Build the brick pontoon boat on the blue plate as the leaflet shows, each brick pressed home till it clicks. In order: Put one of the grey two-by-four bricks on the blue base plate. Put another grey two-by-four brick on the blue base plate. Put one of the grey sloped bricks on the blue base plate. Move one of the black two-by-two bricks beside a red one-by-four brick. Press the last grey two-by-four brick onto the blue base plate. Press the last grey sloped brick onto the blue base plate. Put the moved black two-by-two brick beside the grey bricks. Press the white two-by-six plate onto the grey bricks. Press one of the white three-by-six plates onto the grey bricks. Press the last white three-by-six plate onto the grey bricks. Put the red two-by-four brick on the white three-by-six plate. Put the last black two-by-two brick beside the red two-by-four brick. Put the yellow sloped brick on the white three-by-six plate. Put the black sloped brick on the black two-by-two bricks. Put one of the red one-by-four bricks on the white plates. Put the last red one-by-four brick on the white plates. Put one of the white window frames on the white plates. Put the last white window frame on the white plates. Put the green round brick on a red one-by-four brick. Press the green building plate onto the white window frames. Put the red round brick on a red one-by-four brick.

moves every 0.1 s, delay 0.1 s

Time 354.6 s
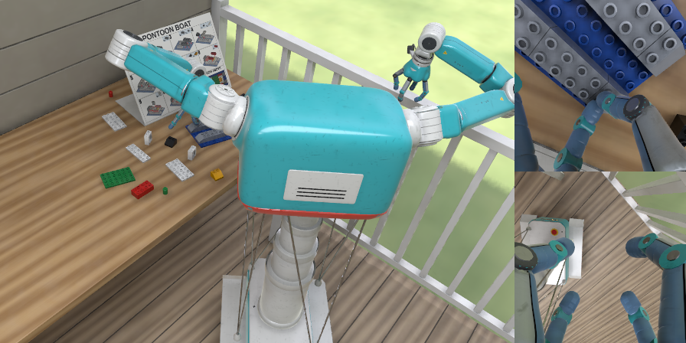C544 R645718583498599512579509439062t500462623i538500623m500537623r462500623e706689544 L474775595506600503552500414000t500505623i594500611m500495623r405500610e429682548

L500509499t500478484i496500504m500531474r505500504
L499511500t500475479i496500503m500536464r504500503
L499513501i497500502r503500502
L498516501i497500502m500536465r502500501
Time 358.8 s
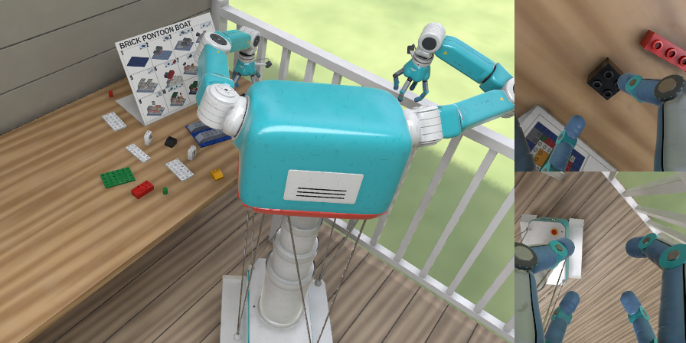C544 R645718583498599512579509439062t500462623i538500623m500537623r462500623e706689544 L515772650500600500580500439046t500529623i596500608m500470623r404500609e486699587

hold
hold
hold
L504504496
L506510493501501500500
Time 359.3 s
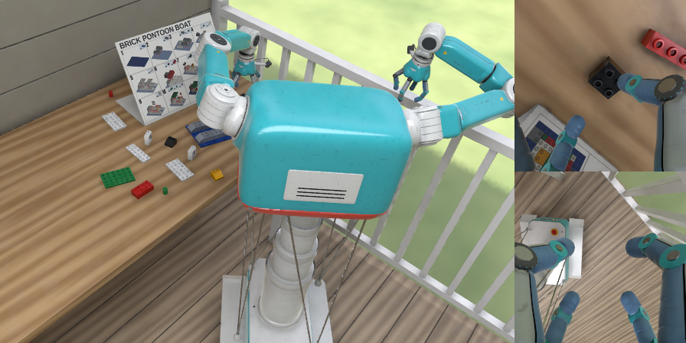C544 R645718583498599512579509439062t500462623i538500623m500537623r462500623e706689544 L515772650500600500580500439046t500529623i596500608m500470623r404500609e486699587

L505514494
L502515496t500496500m500505500
L501514498t500495500
L500509499t500495500m500506500
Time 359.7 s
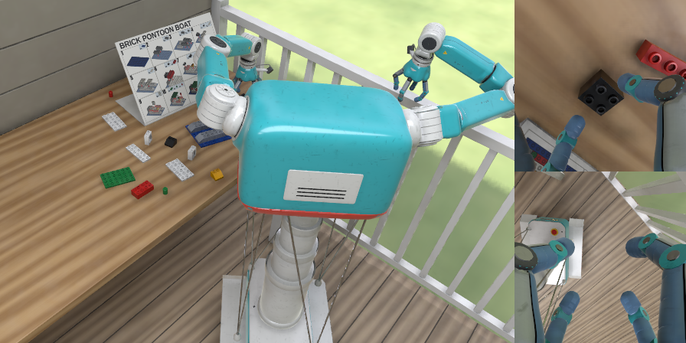C544 R645718583498599512579509439062t500462623i538500623m500537623r462500623e706689544 L517778648500600500579500439044t500529623i596500608m500471623r404500609e485701586

L500504499t500495500m500506500
Lt500495500m500506500
Lt500495500m500506500
Lt500495500m500506500
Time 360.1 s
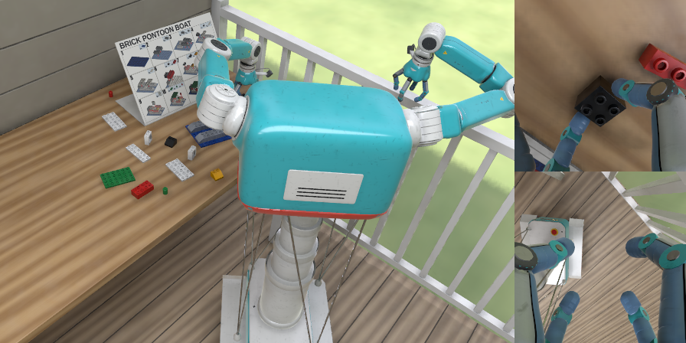C544 R645718583498599512579509439062t500462623i538500623m500537623r462500623e706689544 L517781648500600500579500439031t500522623i596500608m500478624r404500609e486703586

Lt500497499i500500501m500505498
Lt500494497i498500502m500510495r503500503
Lt500491495i495500504m500515492r505500504
Li495500504m500514493r505500504
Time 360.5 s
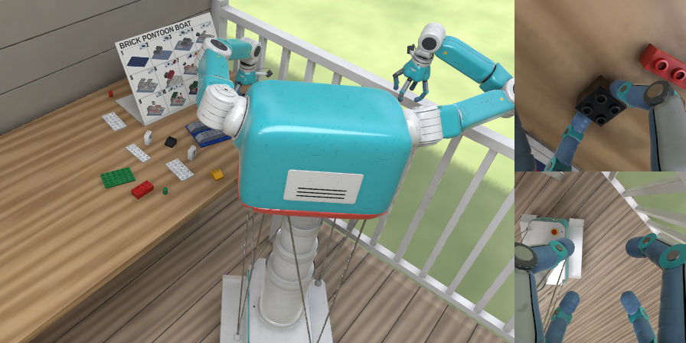C544 R645718583498599512579509439062t500462623i538500623m500537623r462500623e706689544 L517781648500600500579500439027t500521623i595500609m500480623r405500609e486703586

L500497499t500487494i495500504m500518492r505500504
L500488499t500478488i495500504m500529483r505500504
L500477497500501500500t500472482i495500504m500537473r506500504
L499469487500504500500i494500504m500537472r506500504e481471499
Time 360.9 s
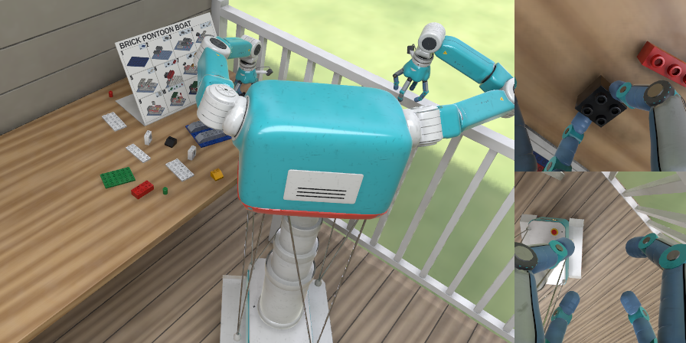C544 R645718583498599512579509439062t500462623i538500623m500537623r462500623e706689544 L517778648500600500579500439025t500520623i589500614m500481623r411500615e485702586

L497468475500508500500i494500504r506500504e469467495
L495476462500510500500i494500504r506500503e462469490
L494487452499510500500i494500503r506500503
L493494448499510500500
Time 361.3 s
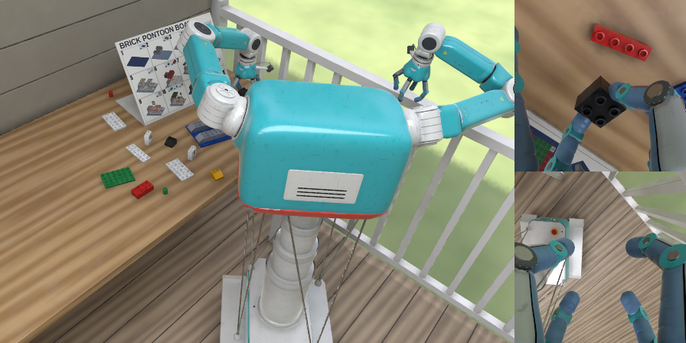C544 R645718583498599512579509439062t500462623i538500623m500537623r462500623e706689544 L515767635500600501571501430025t500519622i583500618m500481623r419500619e473689584

L493499448499511500500i496500502r505500502
L494502451499511500500i496500502
L495506456499510500500
L497510470499509500500
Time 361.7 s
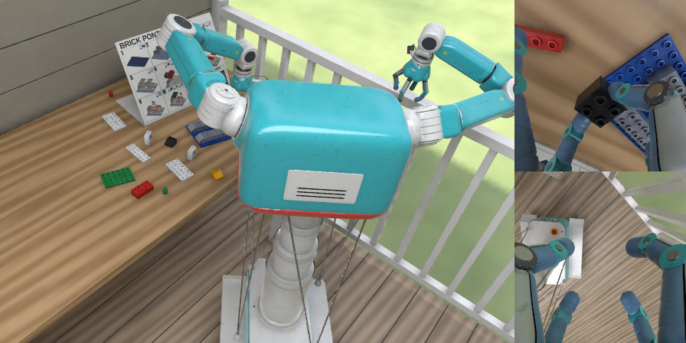C544 R645718583498599512579509439062t500462623i538500623m500537623r462500623e706689544 L512768614500600500559500419025t500519622i578500621m500481623r424500621e459683577

L499513485499507500500
L500509494499504500500
hold
hold
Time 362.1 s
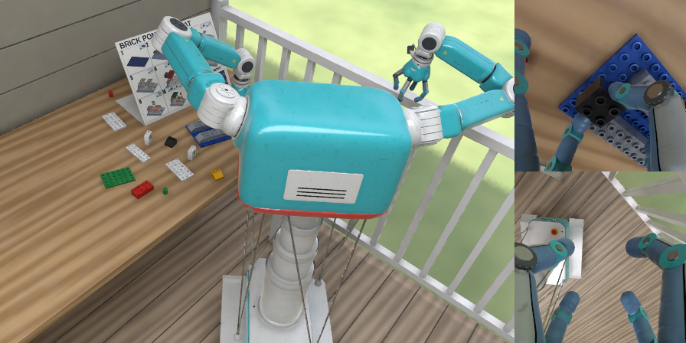C544 R645718583498599512579509439062t500462623i538500623m500537623r462500623e706689544 L511772608500600499552499415025t500519622i576500622m500481623r424500621e456684576

hold
L498502500501500500500
L497506500502501500500
L497508499
L499508499
